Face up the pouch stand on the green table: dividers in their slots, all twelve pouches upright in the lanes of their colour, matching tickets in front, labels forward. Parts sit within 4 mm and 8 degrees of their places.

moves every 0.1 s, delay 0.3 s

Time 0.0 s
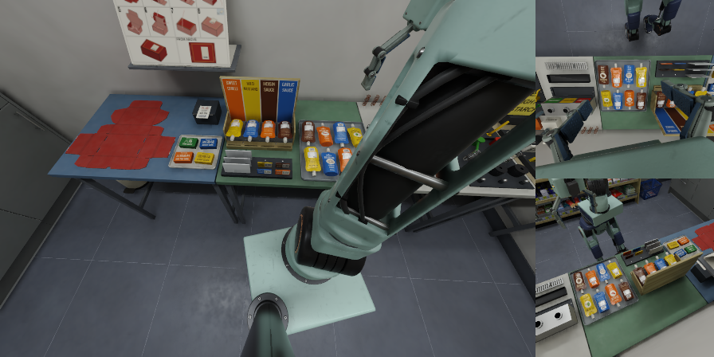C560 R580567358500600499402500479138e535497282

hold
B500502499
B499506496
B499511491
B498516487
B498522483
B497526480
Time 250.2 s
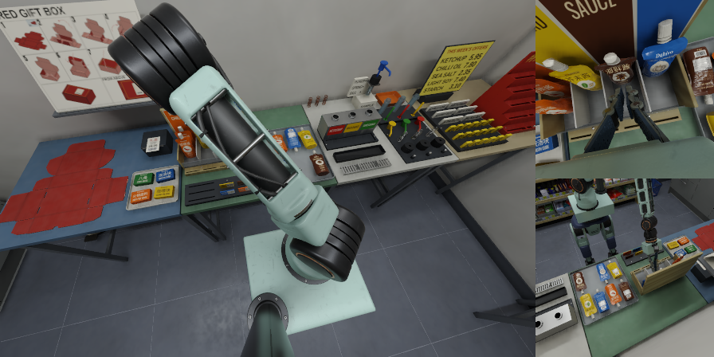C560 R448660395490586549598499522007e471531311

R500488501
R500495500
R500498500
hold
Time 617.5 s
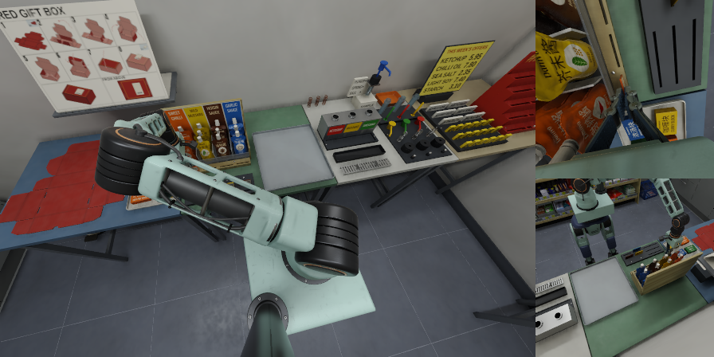C560 R412673367500600504521504402002e447561295

hold
R500500500500500500510
R500500500500500500507
hold
hold
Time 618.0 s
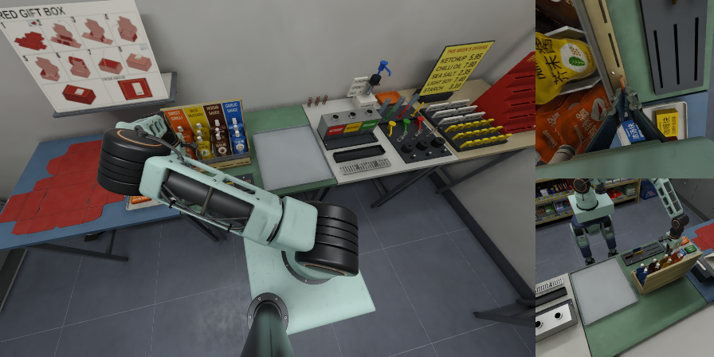C560 R412675367500600504521504402002e447562295

R500499500
R500493500
R502487499e504487499
R512484493499500500500e505480495
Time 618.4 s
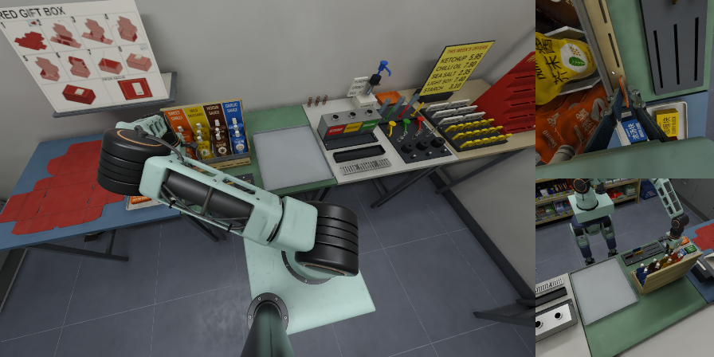C560 R412675367500600504521504402013e447562295

R525484487499500500504e507472488
R538489480499500500500
R549494474498500499500
R552497472
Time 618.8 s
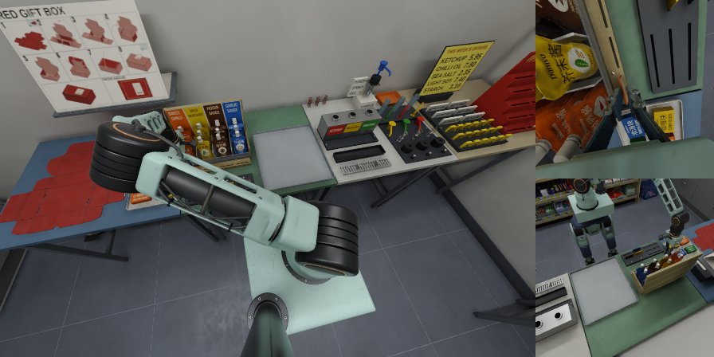C560 R415670366500600504521503402013e448556294

R553497472498500499504
R552497473
R549498475498500499500
R536499481498500498500
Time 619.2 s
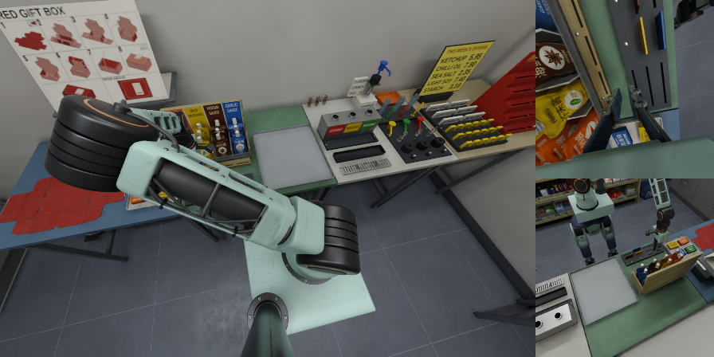C560 R434666355499600502521502402017e454541287

R522499488
R510500495499500499500
R505500498
hold
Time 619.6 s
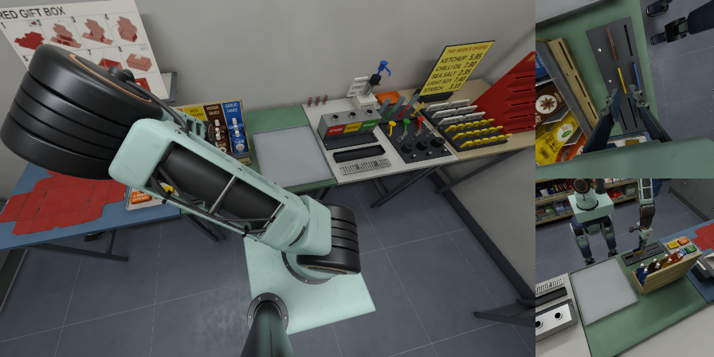C560 R454665344500600500521500402021e461530286

hold
hold
R500504502
R500508505
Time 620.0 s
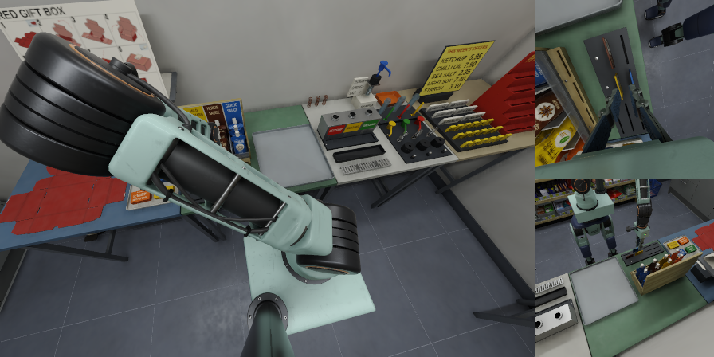C560 R458665342500600499521499402021e462529285

R499513508
R499517509
R499517506
R500514503
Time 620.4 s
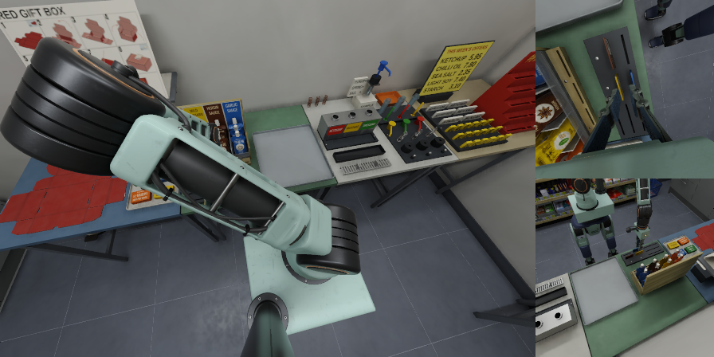C560 R458667343501600499521499402021e461530287

R500508501
R500505500500500500479
hold
hold
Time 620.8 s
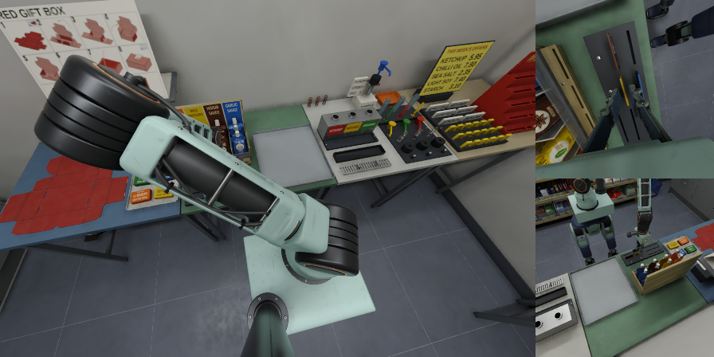C560 R457674346501600499521499402021e458535291

hold
hold
hold
R500499500
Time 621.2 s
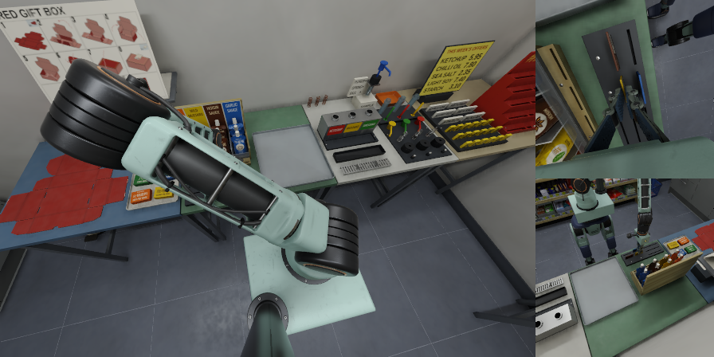C560 R457675346501600499521499402003e458536292

R500497500
R499494500
R496488504
R490483509501500500500
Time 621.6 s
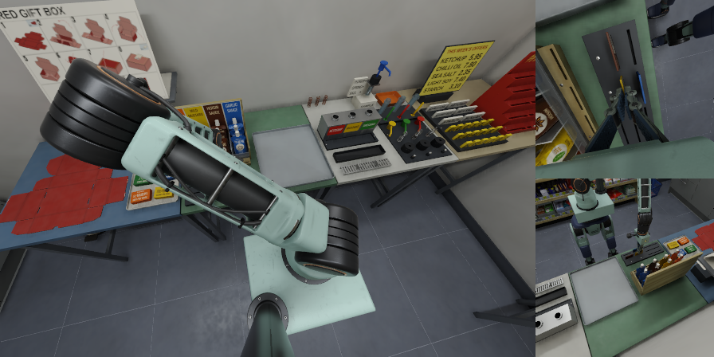C560 R457675346501600499521499402002e458536292

R477484522502500501500
R467488531502500501500
R461494538502500500500
R459498539502500501500
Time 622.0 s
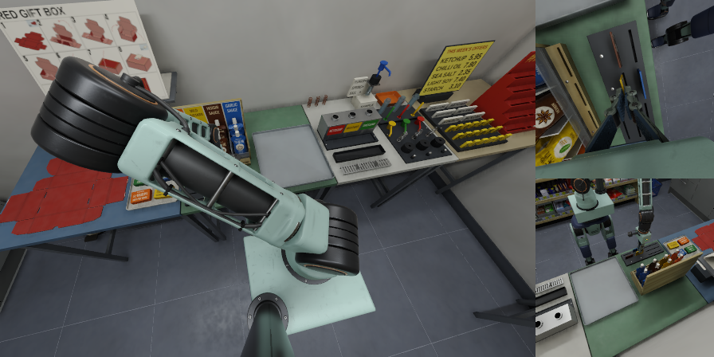C560 R455670348501600499521499402002e458534290

R467502534503500501500
R477505525
R487505514
R495505506
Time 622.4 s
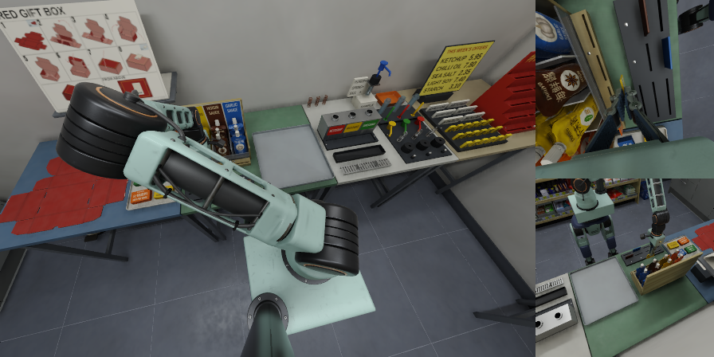C560 R439667364501600502521501402002e454544294

hold
R500501500
hold
hold
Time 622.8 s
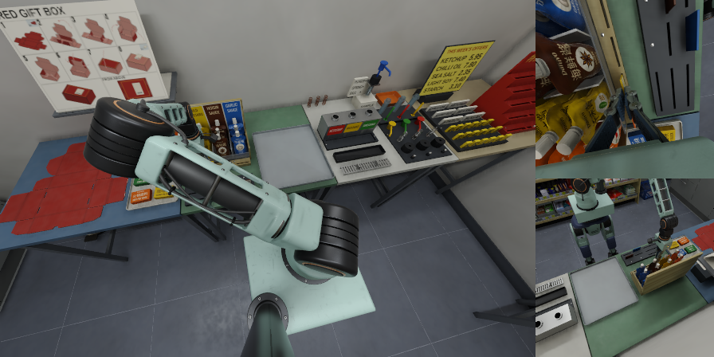C560 R433669371500600503521503402002e452550297

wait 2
R500502500
R500504501
R500505501
R500505500
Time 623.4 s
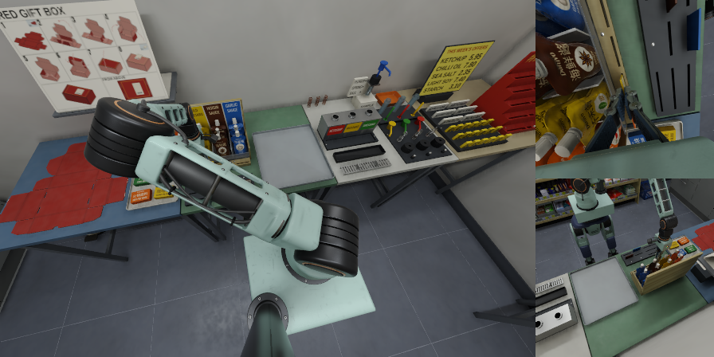C560 R433669371500600504521504402002e452550298

R501505500
R501505500
R500505500
R500505500
